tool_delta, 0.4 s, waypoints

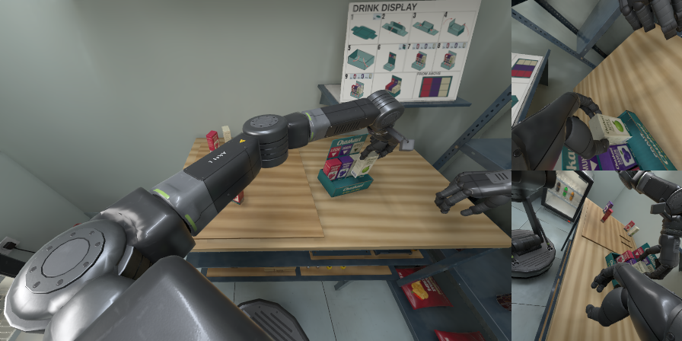R 532 409 253, 0 100 0, -94 1 34, 31, tips 15 24 124, 24 70 126, 7 70 126, -10 40 66, -22 39 60. L 398 391 463, -7 97 22, -97 -2 -26, 43, tips 15 -16 124, 24 -74 126, 6 -74 125, -10 -42 56, -22 -42 51. Base. Head 35 43. Camera 543, -1 70 71, 100 2 0

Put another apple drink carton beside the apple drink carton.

R500500500500500500499t500500500i500500500m500500500r500500500l500500499 L499498541500498500485t501484497i499509499m500506499r500500500l501501500 B500500500
